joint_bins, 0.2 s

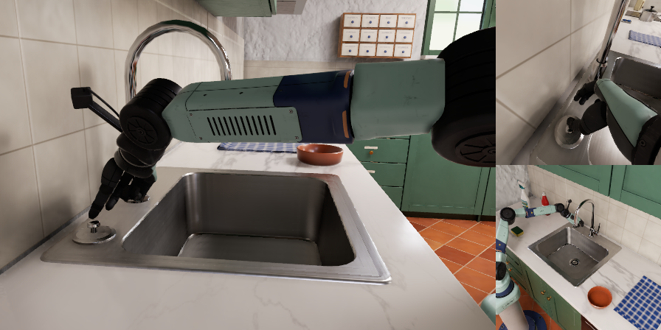R joints 144 -61 114 63 26 46 86, 780 -19 953, 50 9 -86, 15 -99 -2, 38, tips 18 21 125, 23 74 125, 6 74 125, -10 40 66, -21 39 60. Camera 483 562 1187, 8 -96 -25, -100 -9 2

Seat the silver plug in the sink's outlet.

121 130 124 127 126 135 132 107 127 128 128 128 128 128 128 128 128 128 128 128 128 128 128
